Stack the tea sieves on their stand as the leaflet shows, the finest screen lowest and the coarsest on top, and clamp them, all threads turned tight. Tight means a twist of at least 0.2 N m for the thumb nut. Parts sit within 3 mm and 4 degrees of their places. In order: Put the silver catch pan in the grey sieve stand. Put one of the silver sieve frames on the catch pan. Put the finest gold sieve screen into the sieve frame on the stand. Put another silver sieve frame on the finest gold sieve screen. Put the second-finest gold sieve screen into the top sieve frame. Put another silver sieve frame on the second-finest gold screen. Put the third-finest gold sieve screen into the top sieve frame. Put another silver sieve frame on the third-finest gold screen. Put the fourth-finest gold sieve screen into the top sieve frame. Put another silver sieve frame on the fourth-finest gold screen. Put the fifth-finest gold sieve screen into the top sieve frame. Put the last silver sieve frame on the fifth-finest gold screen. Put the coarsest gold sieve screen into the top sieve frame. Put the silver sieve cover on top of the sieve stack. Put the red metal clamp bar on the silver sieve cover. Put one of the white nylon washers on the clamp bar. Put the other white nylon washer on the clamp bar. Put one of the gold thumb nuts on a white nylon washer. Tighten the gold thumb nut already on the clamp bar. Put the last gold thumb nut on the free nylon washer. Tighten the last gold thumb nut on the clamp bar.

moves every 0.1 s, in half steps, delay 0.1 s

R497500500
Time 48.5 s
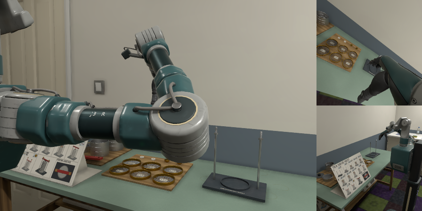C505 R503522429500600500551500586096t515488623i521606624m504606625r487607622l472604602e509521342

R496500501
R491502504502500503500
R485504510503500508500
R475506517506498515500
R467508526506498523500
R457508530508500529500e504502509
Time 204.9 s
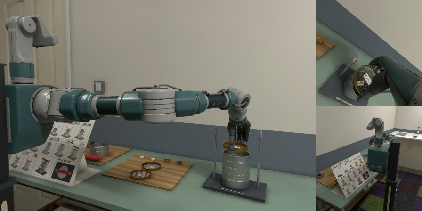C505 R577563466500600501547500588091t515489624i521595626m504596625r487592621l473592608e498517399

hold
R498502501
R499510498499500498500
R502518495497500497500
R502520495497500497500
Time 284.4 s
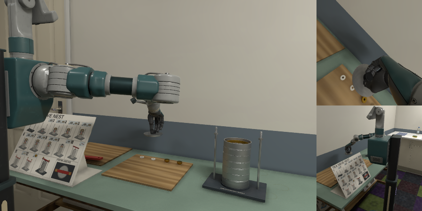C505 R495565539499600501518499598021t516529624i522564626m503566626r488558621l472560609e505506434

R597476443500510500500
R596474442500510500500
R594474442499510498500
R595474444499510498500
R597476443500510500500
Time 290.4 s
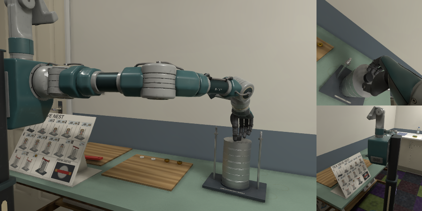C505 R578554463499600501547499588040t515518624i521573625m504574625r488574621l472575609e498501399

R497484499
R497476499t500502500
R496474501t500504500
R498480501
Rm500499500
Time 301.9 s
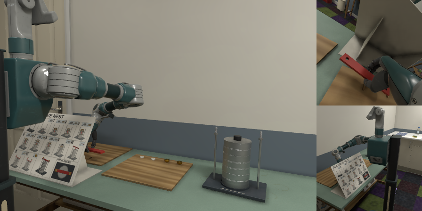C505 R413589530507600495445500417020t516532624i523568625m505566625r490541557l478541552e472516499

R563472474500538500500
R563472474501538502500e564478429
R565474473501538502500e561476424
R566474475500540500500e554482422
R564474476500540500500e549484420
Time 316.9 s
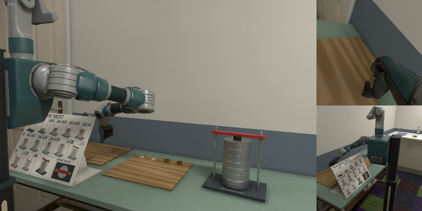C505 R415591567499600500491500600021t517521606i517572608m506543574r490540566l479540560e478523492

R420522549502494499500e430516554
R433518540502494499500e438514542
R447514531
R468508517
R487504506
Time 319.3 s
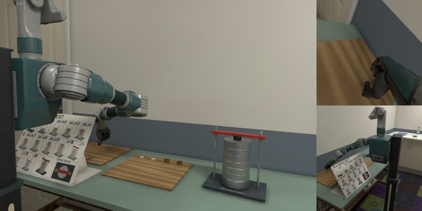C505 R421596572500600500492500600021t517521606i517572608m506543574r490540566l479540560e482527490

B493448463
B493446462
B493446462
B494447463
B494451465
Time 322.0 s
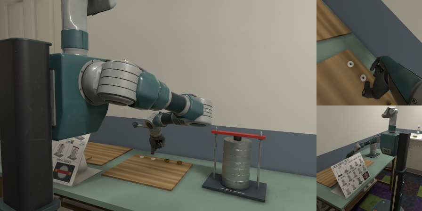C505 R495596536500600500515500599021t517521606i517572608m506543574r490540566l479540560e535527443

R498540501
R500538500
R499536498
R499532498
R497518500
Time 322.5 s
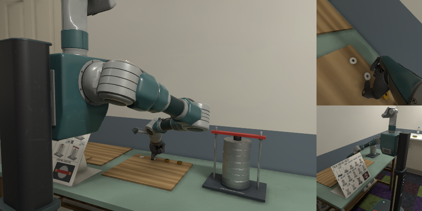C505 R495605536500600500515500599021t517521606i517572608m506543574r490540566l479540560e533533443

hold
Rt500503500i500498500
Rt501505500i501496500
hold
Ri501496501
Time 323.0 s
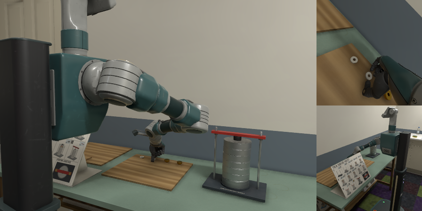C505 R495606536500600500515500599017t517524606i517569607m506543574r490540566l479540560e533533443

Ri500496501
Rt501502501i500496501
Rt500503501i500496501
Rt500504500i500496500
Ri500495500
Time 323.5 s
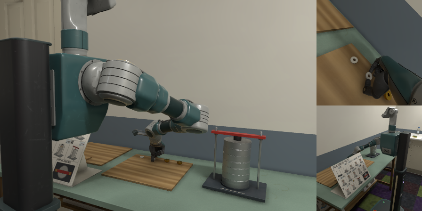C505 R495606537500600500515500599010t517528606i518563608m506543574r490540566l479540560e533533443

Rt500501500i500499500
Rt500501499i500498499m500500499r500500499l500500499
Rt501504498i501496498m500500497r500500497l500500497
Rm500500497l501500497
Ri501495499m500500497r500500497
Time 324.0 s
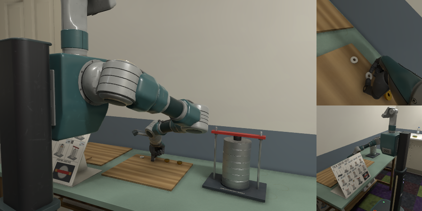C505 R495606537500600500515500599008t518530606i518563607m506543571r490540564l479540557e533533443

Rm500500497r500500497l501501498
hold
Rt499503499m500500497r500500497l500500498
Rm500500497l500500498
R499500498m500500497r500501497l500500498
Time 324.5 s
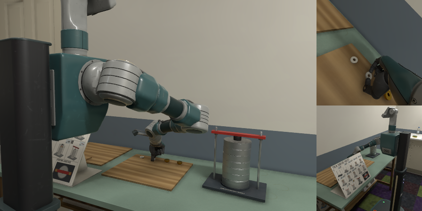C505 R495606537500600501515499599008t518530606i518563608m506543567r490540560l479540554e533533443

R499492498
R500478497m500501497r500501498l500501498
R501464494e513474500
R512444486500502500500
R526428478500504500500i501494497m500501499r499501499l500501499
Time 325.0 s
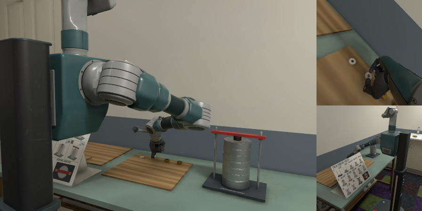C505 R496600536500600500515500599009t517530607i518563608m506544563r490541557l478541552e534530443

R542418466500506500500
R551418457499508498500
R557420453499510498500r500501499e548448447
R559422452500508500500e544448445
R562426449500508500500e540452440
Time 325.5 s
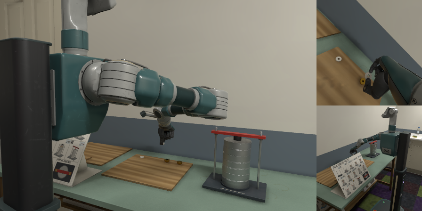C505 R510577525500600501523499597009t517530607i518562608m506545562r490542556l478542551e548516430

R565428447498508501500
R567432446498508501500
R568436444499508498500
R570440440499508498500
R573442441500508500500
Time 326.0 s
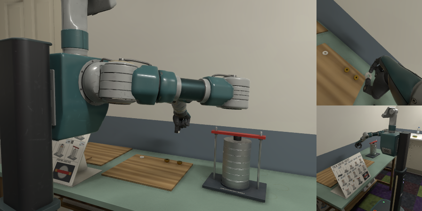C505 R529559510500600501531499595009t517530607i518562608m506545562r490543556l478542551e557507410

R576450438500508500500e516470421
R576454438499508498500
R577460436499506498500
R580464436500506500500
R583470434500508500500
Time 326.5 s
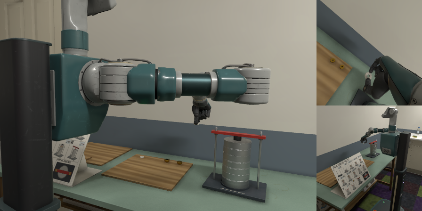C505 R548548495500600500536499593009t517530607i518562608m506545562r490543556l478542551e559502393

R583472434500508500500
R583478431500506500500
R583484431499506498500e488494434
R584490432499506498500e488494440
R584494432500506500500e487498445
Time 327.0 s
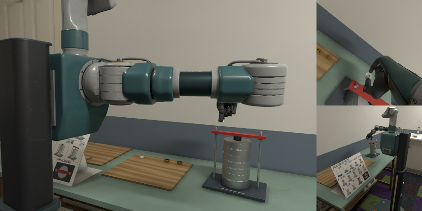C505 R570542477500600500542500591009t517530607i518562608m506545562r490543556l478542551e558501373

R586500431e486502451
R586502431499504498500
R581504435499506498500
R570508440
R552508456
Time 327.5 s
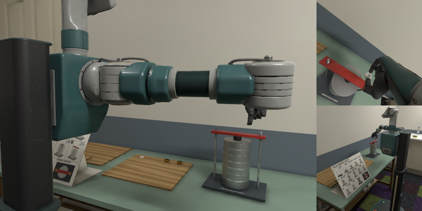C505 R595543458500600500546500589009t517530607i518562608m506545562r490543556l478542551e554502360

R531506475500502497500
R515502486
R507502490
R505502494
hold
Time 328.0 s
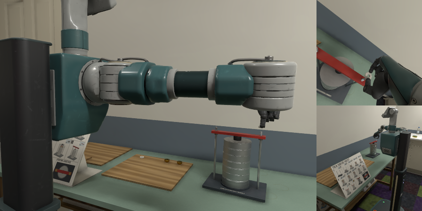C505 R600544454501600500547500588009t517530607i518562608m506545562r490543556l478542551e553502358

R499500498
R497500500500500500500
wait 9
R496498501
hold
hold
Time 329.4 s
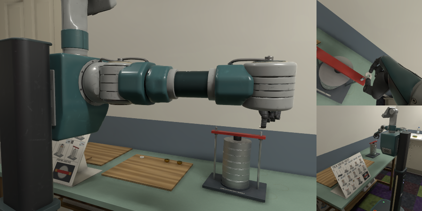C505 R601544454500600500547500588009t517530607i518562608m506545562r490543556l478542551e553502358

hold
R493506498498500507500
R491512494496500511500
R491514494496500511500
R492512496496500508500
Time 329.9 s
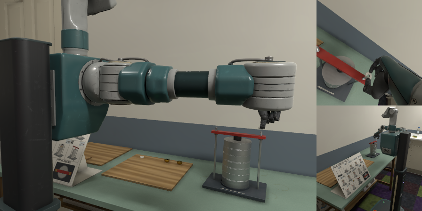C505 R599545453495600498547505588009t517530607i518562608m506545562r490543556l478542551e553502359

R494512499
R497514500498500501500
R497514500
R497514500
R497518500
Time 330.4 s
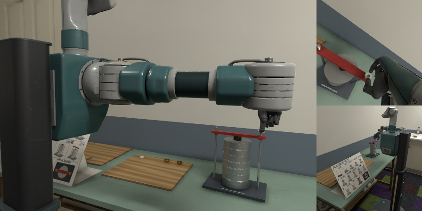C505 R599549453492600496547507588009t517530607i518562608m506545562r490543556l478542551e554502360

R497518500
hold
R497504500
hold
R497500500
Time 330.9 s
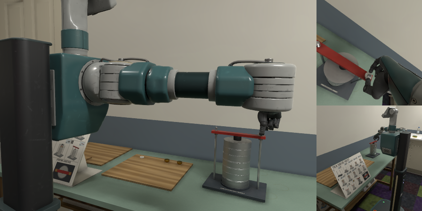C505 R599551453493600496546507588009t517530607i518562608m506545562r490543556l478542551e554503360

hold
hold
Rt500502499i500497499
Rt500500499i500499500
Rt500499500i500501500
Rt500498500i500502500
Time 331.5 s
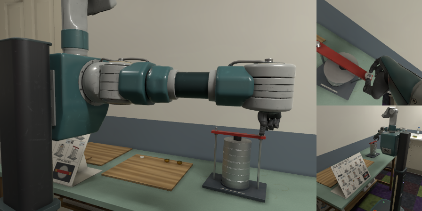C505 R599551453493600496546507588009t517529607i518563608m506545562r490543556l478542551e554503360

Rt500497500i500503500
Rt499495500i499506500m500499503r500499502l500499501
Rm500499506r500498506l501498505
Rt500498500m500500506r500499505l500499503
Rm500500506l501498505
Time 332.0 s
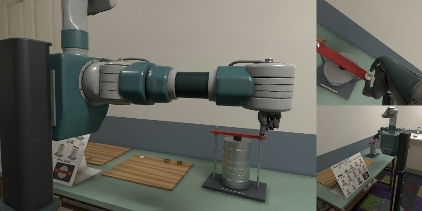C505 R599551453493600496547507588018t517524607i517569608m506544568r490541561l478540555e554503360

Rm500499505r500500502l501499504
R497490500t500498499i500503499m500499504r500500502
R496472501m500500503r500500502l500500502
R481458511500498500500r500500502
R457452529500496500500t500499500r500500502l500500501
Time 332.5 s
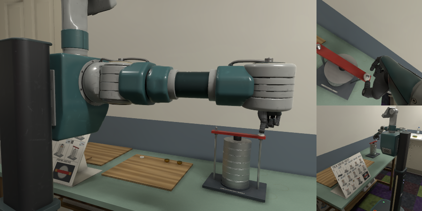C505 R598546454492600496546507588021t517522606i517572607m506544574r490541564l478539559e554502360

R433462547500494500500r500500502
R417482559500492500500e507492527
R410498567500492500500r500499501e508492534
R407506569500492500500e511494539
R406508567500490500500
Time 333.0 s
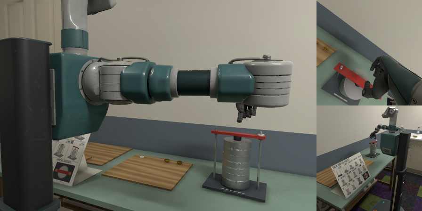C505 R577542469493600496541507591022t517521606i517572607m506544574r490540566l478539559e556500368

R407510566500490500500
R407514566500492500500
R407518566500492500500
R409522565500492500500e507500567
R410524567500490500500e505500571
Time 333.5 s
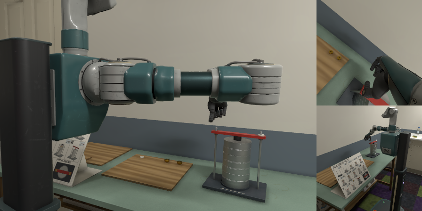C505 R554545487494600495533507594022t517521606i517572607m506544574r490540566l478539559e559501384

R409526565502490499500e502504573
R410532564502492499500e498506574
R412536563503492500500
R412538563502492499500
R414542562502492499500
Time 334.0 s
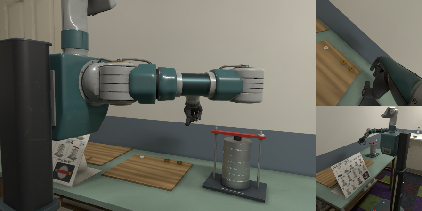C505 R533553502495600496526506596022t517521606i517572607m506544574r490540566l478539559e559502400

R415546560502492499500
R417550559502492499500e475520581
R417554559502494499500e469520583
R418556558502494499500
R422560556503492498500
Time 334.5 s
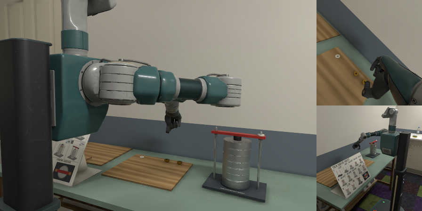C505 R512566519496600496520505598022t517521606i517572607m506544574r490540566l478539559e553508422

R423562554503492498500
R423566554503494498500
R425568553503494498500e446536565
R428572551503494498500
R433572550503494498500
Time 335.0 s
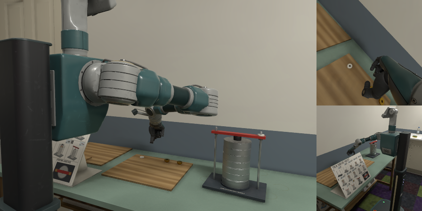C505 R490584535499600498512502599022t517521606i517572607m506544574r490540566l478539559e537520445

R436570545503494498500
R447560537503496498500
R460546527503496498500
R478530517
R490512507
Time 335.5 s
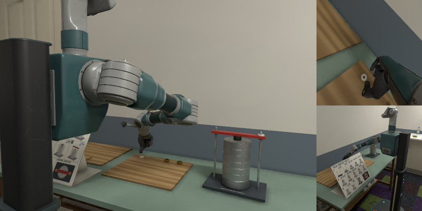C505 R478598544500600499508501600022t517521606i517572607m506544574r490540566l478539559e524529454

hold
hold
hold
R499502498
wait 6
R500502497
hold
hold
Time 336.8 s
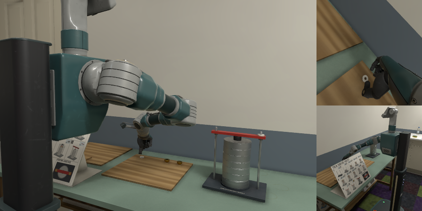C505 R478598544500600500508500600022t517521606i517572607m506544574r490540566l478539559e524529454

R497500500
hold
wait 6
R502512499
R505522496
R505530496e496508501
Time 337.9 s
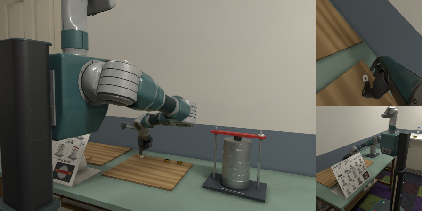C505 R479600544500600500508500600022t517521606i517572607m506544574r490540566l478539559e524530453

R504530499
R500528500
R499526498
R499516498
hold
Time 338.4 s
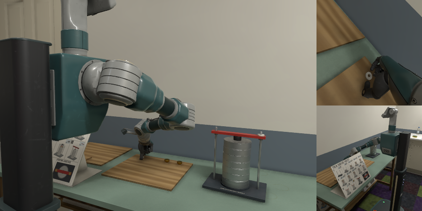C505 R479606544500600500508500600021t517522606i517572607m506544574r490540566l478539559e522533453

Rt500502501i500498501
Rt500505501i500496501
hold
R499506498500500500500i500496501
Ri500496501
Rt500502500i500495500
Rt501503500i501495500
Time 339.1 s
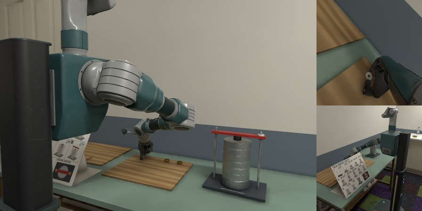C505 R479606544500600500508500600014t517526606i517566608m506544574r490540566l478539559e522533453

Rt501503500i501495500
Rt501504500i501496500
Rt500499500i499500500
Rt500501499i500498499m500500499r500500499l500500499
Rt500503499i500497499m500500497r500500497l501500497
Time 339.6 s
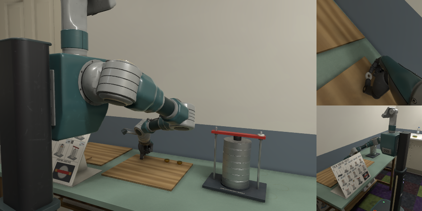C505 R479606544500600500508500600010t517528606i518562607m506544574r490540566l478539559e522533453

hold
Rt500504499i500496499m500500497r500500497l501501497
Rm500500497r500500497
Ri501495498m500500497r500500497l500500498
Rm500500497r500500497l500500498
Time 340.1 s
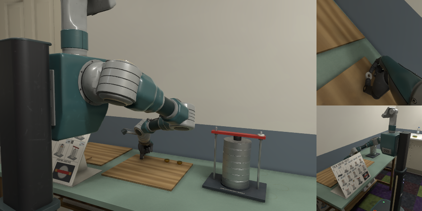C505 R479606544500600500508500600009t518530606i518563607m506544569r490540561l479540555e522533453

hold
R500498497m500500497r500501497l500501498
R500490497
R500476497m500500497l500501498
R505462494
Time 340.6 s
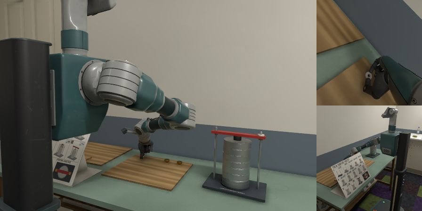C505 R480604544500600500508500600009t518530607i518563608m506544565r490541557l478541552e523532453

R522448479500504500500m500501498r500501499l500501499
R541438462500508500500e553460471
R559436449500510500500
R568438440500510500500r499502499
R572440436498510501500
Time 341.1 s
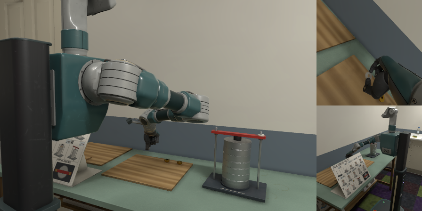C505 R490590535500600501514499599009t518530607i518563608m506545563r490542556l478542551e533524447

R574440435498512501500e562458432
R574442435499512498500e556456428
R574442435499512498500e550460426
R574442435498512501500e543464423
R574442435498512501500e539464419
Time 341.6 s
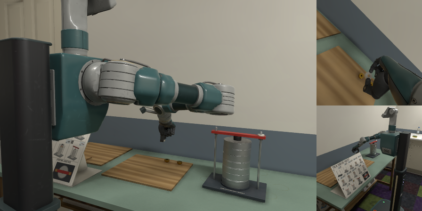C505 R512572517500600501526499597009t518530607i518563608m506545563r490543556l478542551e552513423

R574444435499510498500e534462418
R574444435499510498500
R574446435500512500500
R576448434500512500500
R576450434499510498500
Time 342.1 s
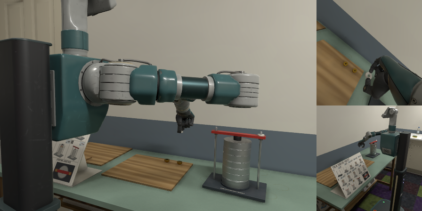C505 R530559501500600501535499594009t518530607i518563608m506545563r490543556l478542551e558506405

R577452433499510498500
R579456432498510501500e502480412
R578458430498510501500e494482415
R576464434499510498500e490486420
R571476438499508498500
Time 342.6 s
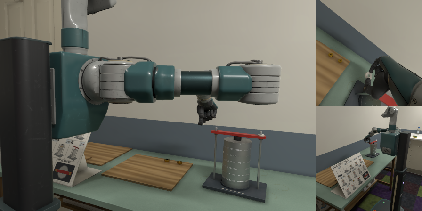C505 R553546481500600500544500590009t518530607i518563608m506545563r490543556l478542551e558501377

R553484453500506500500
R531492472
R516498485
R510500490
R505500494499502498500
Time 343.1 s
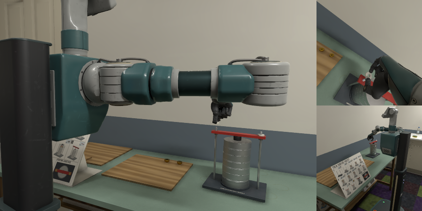C505 R562544474500600500547500588009t518530607i518563608m506545563r490543556l478542551e557501369

hold
R497500500
hold
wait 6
Rt498502498i501494497
hold
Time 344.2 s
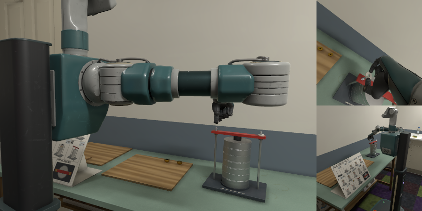C505 R563544474500600500547500588009t518530607i518563608m506545563r490543556l478542551e557501369

hold
hold
hold
hold
hold
R493508498501500504500
